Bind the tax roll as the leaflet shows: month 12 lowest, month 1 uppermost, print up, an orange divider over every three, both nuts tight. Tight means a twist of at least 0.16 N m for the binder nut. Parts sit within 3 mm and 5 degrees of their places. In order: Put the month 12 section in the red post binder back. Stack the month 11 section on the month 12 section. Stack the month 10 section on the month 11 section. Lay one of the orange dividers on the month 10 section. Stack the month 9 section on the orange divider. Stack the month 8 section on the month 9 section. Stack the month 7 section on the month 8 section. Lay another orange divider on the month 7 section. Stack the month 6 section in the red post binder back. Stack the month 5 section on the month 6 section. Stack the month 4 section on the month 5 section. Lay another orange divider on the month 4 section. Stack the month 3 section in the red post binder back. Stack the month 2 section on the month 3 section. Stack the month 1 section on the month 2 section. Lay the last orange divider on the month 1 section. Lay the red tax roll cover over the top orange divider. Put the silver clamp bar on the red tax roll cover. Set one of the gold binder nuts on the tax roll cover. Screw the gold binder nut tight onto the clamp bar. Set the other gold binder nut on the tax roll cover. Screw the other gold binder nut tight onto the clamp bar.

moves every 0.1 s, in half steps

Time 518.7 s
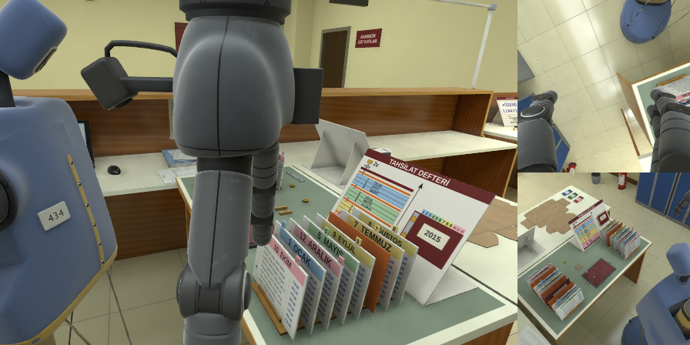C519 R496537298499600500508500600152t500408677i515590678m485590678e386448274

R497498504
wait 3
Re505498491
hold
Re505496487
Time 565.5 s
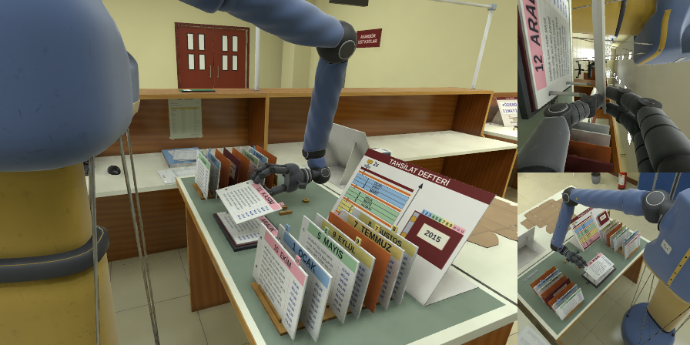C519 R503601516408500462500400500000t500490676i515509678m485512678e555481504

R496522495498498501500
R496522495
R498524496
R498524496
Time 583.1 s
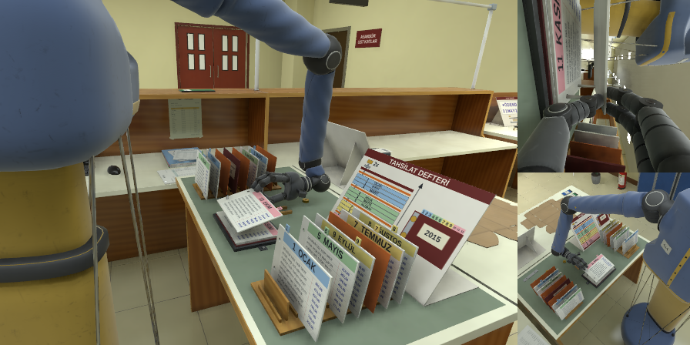C519 R503608515407499462501400501000t500490675i515510677m485511678e547490511

R498510496e491520500
hold
hold
R496502495504500489500t500516493i500487494m500482492e516498479
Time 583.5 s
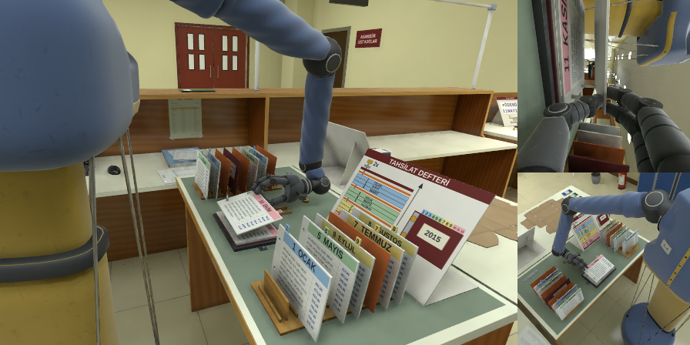C519 R503610515407499462500400501000t500490676i515510678m485511678e547492510

R495506494506500481500t500505498i500495499m500494498
R496508491509500473500t500499500i500501500m500501500e559480420
R495508489512500470500t500498500i500502500m500502500e569474404
R504508476514500464500t500497500i500504500m500501499
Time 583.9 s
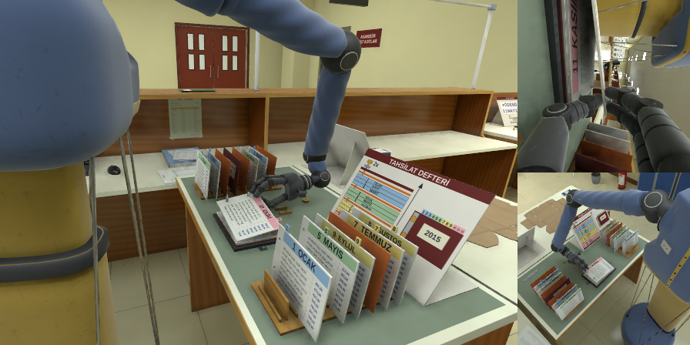C519 R503613514409517463484401495002t500488676i515511678m485514679e559487495

R509510464515500462500t500497499i500505500m500502499
R511510468516502461500t500492500i500508500m500507499
R505512478517502463500t500491500m500506500
R505504488514500469500t500491500
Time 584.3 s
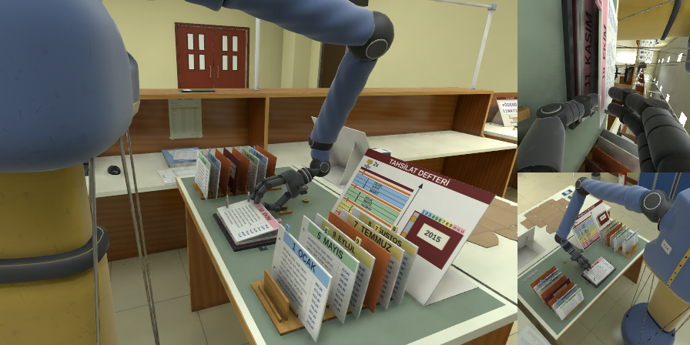C519 R505616508417544466459410484017t500480676i515518678m485519678e571477474

R513496494510500475500m500501500
R523492498510502475500t500496501
R532492498513502471500t500499501
R530472501515500468500t500502500
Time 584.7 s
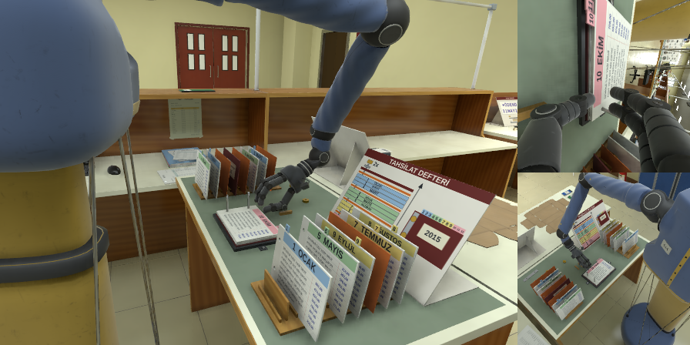C519 R510617508427561470443421478023t500474677i515520678m485520678e575469466

R522448505515500466500t500504500
R510426515515500466500
R499414530514500469500
R487410546510500475500t500501500
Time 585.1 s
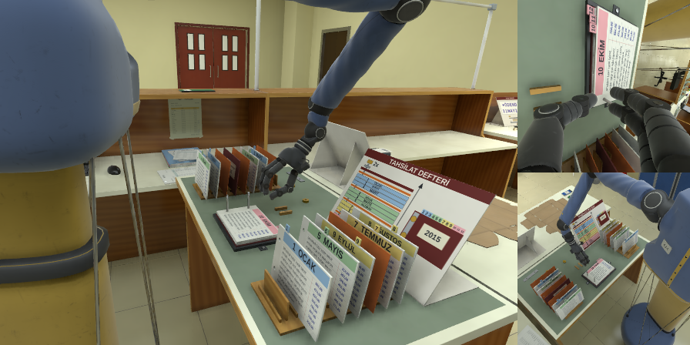C519 R513603511444580478426440470020t500478677i515520678m485520678e579456453

R475416559506500484500
R468416567502498490500
R467418569503498492500
R464420571503500492500
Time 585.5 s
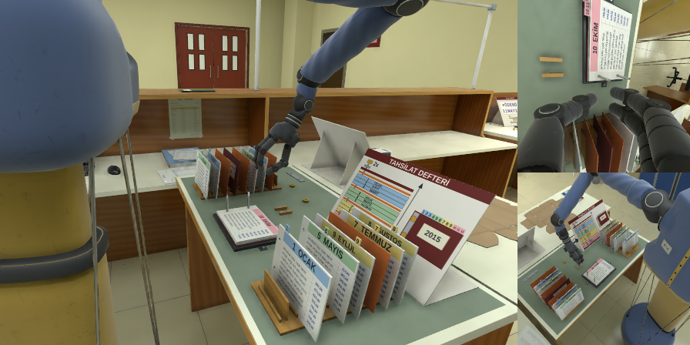C519 R508587525452586481421448468019t500478677i515520678m485520678e579454453

R463424574505500491500
R459438580504500489500
R457452590505500487500e481516576
R458472596504500485500e473522587
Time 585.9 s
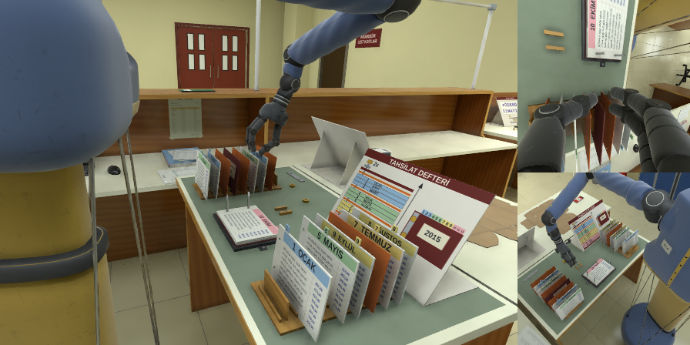C519 R501574542459590484417456467019t500478677i515520678m485520678e577457463

R455482604507500483500e468526598
R454496602507498483500e462528603
R456502602507500483500
R457504599506500481500
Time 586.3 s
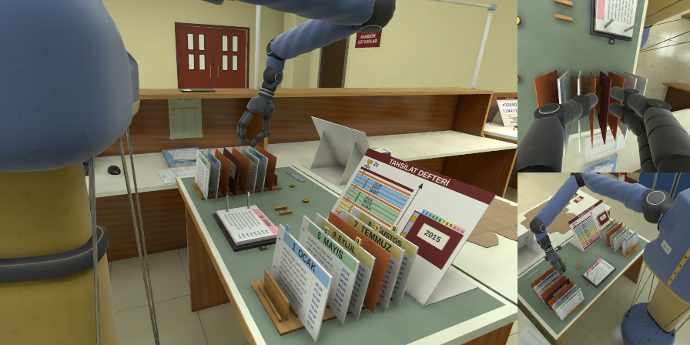C519 R493573565469594488412467465019t500478677i515520678m485520678e570462484

R457506599508500480500
R457506599509500482500
R455508600509500482500e438514597
R454514598506500484500e430496603
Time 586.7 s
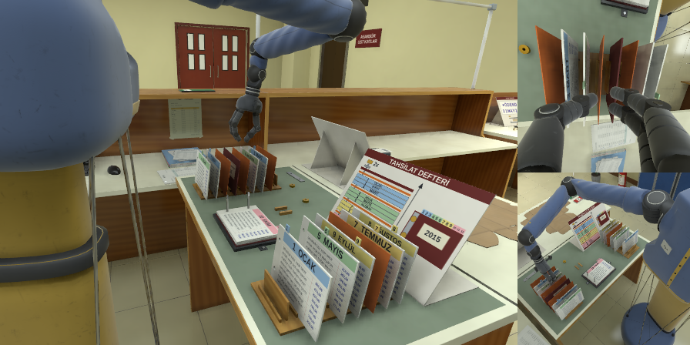C519 R485575586481598492409480463019t500478677i515520678m485520678e558466505

R454522592505502487500e428480600
R462534572505502491500e438488579
R474546542504502494500e456508551
R487550511e475522526
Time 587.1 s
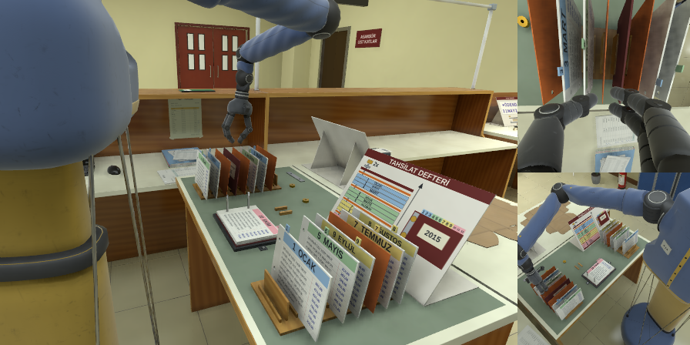C519 R477583602488599493408486464019t500478677i515520678m485520678e545464521

R495546494502500499500
R497530490
hold
hold
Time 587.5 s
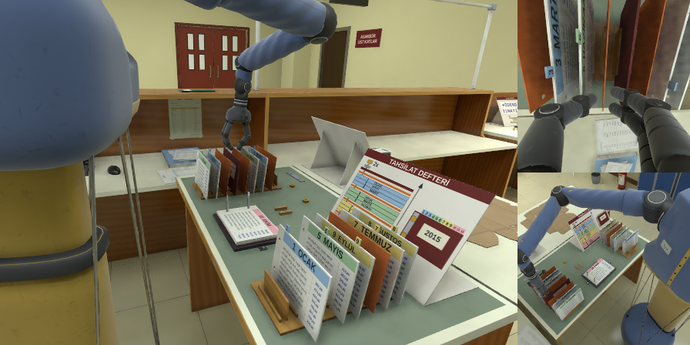C519 R477590601488599494408487464019t500478677i515520678m485520678e544467522

hold
R498500496502498499500t500502500i500498500m500498500
R498504496503498501500t500505500i500496500m500495500
R498508496i500496500
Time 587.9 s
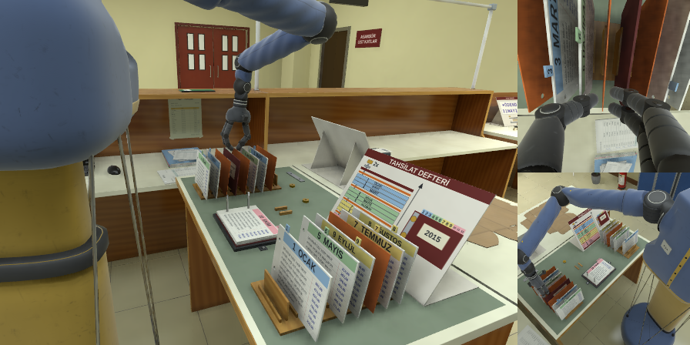C519 R476590601488599494408487463017t500479677i515519678m485519678e544467522

R496508497t500505500i500496500m500495500
Rt500505500i500496500m500495500
R497502499t500505500i500496500m500495500
Rt500505500i500496500m500495500
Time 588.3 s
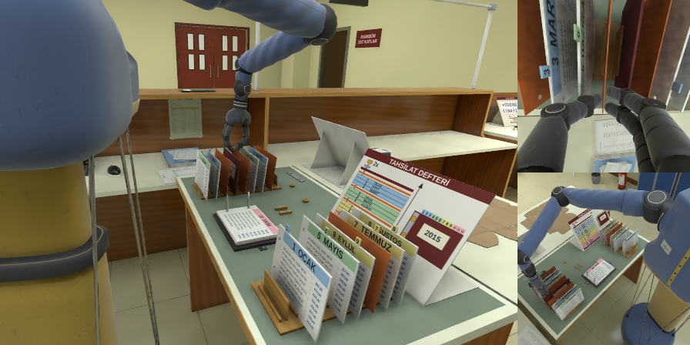C519 R476592601488599495408487463004t500487677i515513678m485512678e544468522

Rt500505500i500495500m500495500
Rt500501500i500495500m500499500
Rt500501499i500499500m500498499
R498494496t500510495i500494497m500492496
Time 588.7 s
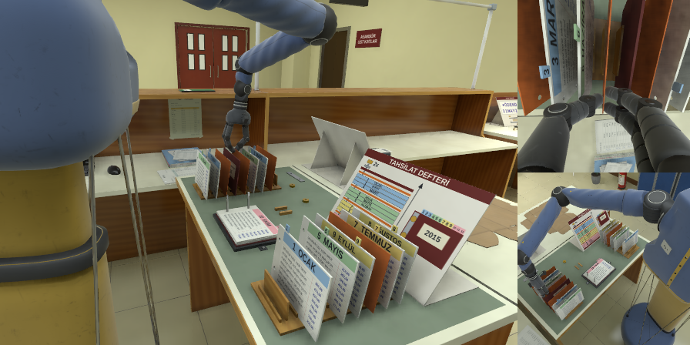C519 R476592601487599495408487463000t500488677i515510678m485510678e544468522

R501476497t500519490i500487493m500485493
R504452498t500525487i500482491m500481491
R509426491
R516410479500498500500t500523488
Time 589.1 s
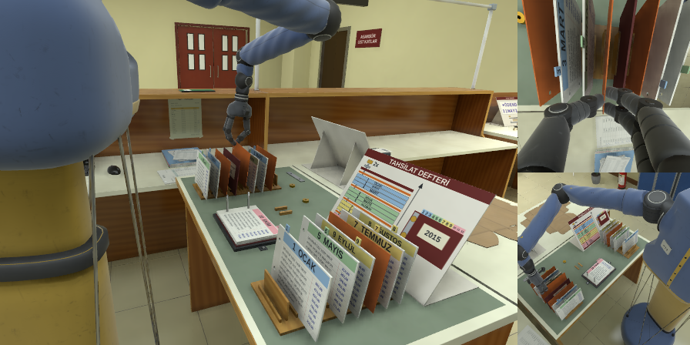C519 R478581601487599496408487463000t500491676i515509677m485509677e546464520

R526400463498498501500e534458465
R533400448497500504500e544458449
R535402440e545462447
R536404438496500502500
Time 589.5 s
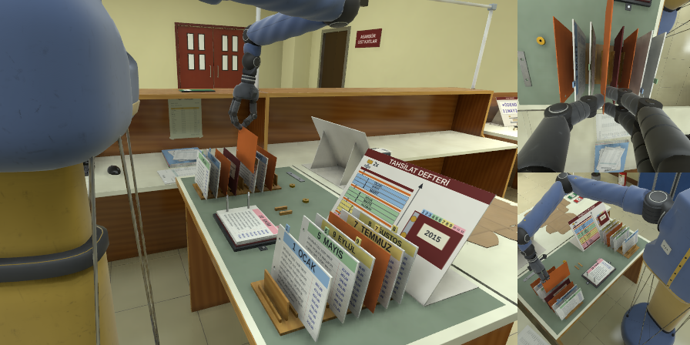C519 R485561590486599496408485463000t500491676i515509677m485509678e556456509

R535404436495498504500
R536412433495500507500
R540438418491500518500
R539466403485500528500e548466403
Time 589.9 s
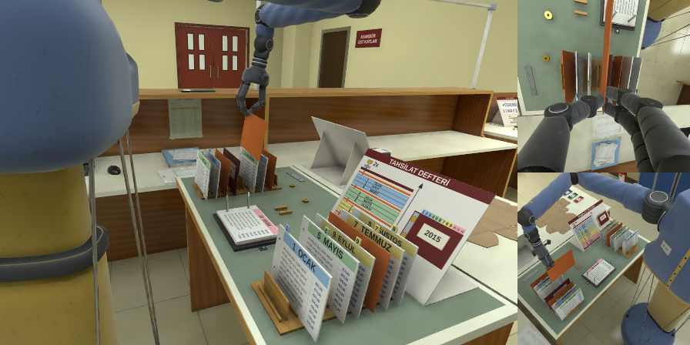C519 R493546575477597492410476463000t500491676i515509677m485509678e566451493

R540490396484498535500e548476398
R538500397484498539500e543496397
R535514398482500540500
R531518405482500540500
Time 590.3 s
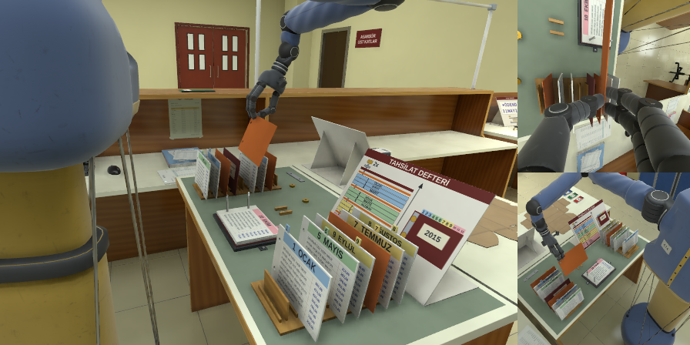C519 R500547554453586482420449467000t500491676i515509677m485509678e575449471

R525532410484500539500
R519544415483500537500
R513558418483500537500
R508568425484500539500
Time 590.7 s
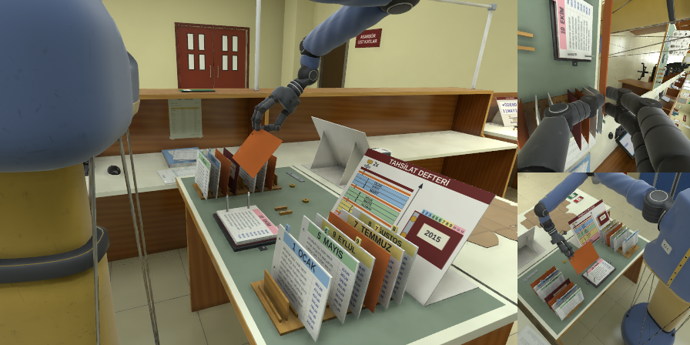C519 R503557536432568472437426475000t500491676i515509677m485509678e578452460

R506574426484500539500
R504576431485500538500
R503580438484500537500
R500584446484500537500e476540579
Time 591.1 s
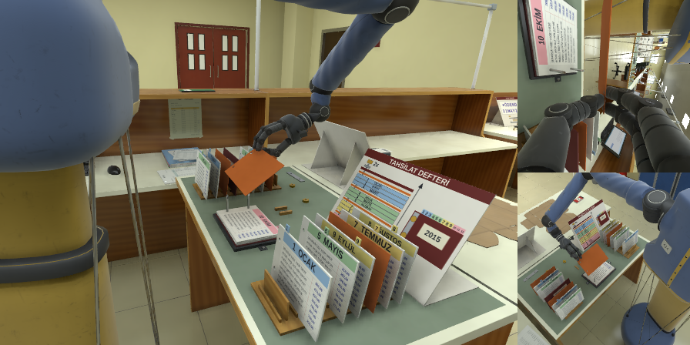C519 R504573523416543466460410484000t500491676i515509677m485509678e577457464

R498586459484500537500
R498584468485500534500
R494582474486500531500
R494578478487502529500e430572630
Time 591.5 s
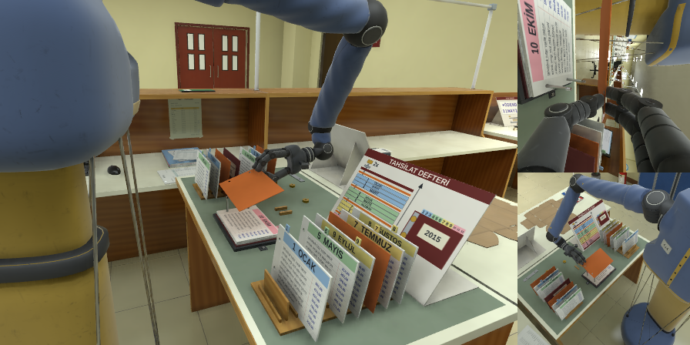C519 R504591517409516463485401494000t500491676i515509677m485509678e568470485

R494564483489500523500e427558618
R497550484492500520500e431556596
R495530489495500512500
R496512493
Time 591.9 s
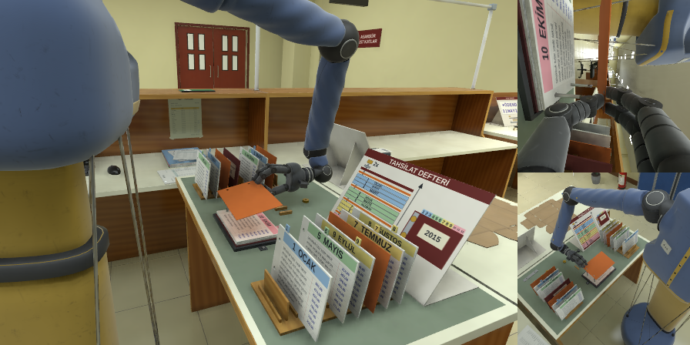C519 R504600514407503463497400500000t500491676i515509677m485509678e556480502

hold
hold
hold
hold
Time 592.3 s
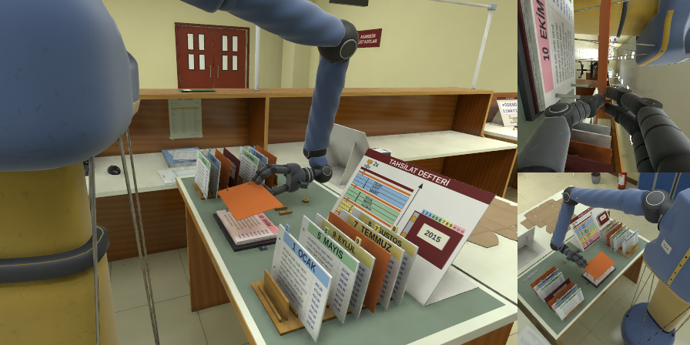C519 R504600514407503463497400500000t500491676i515509677m485509678e556481503

hold
R495506498500498500500t500521489i500482491m500480491
R495516498
R496520500500498500500
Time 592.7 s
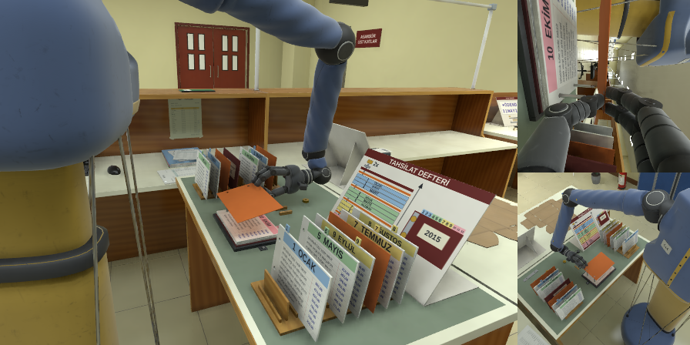C519 R503603515408503462497400500000t500491676i515509677m485509678e554482505

R497520499
R496520497
R497522495
R498520496
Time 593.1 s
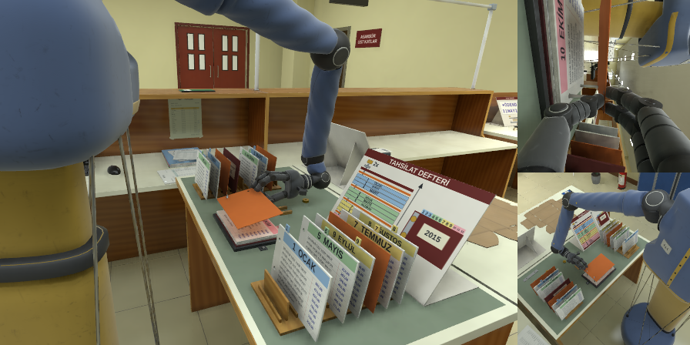C519 R503607515408503461497400500000t500491676i515509677m485509678e552486506

R498518496
R496510497
hold
hold
hold
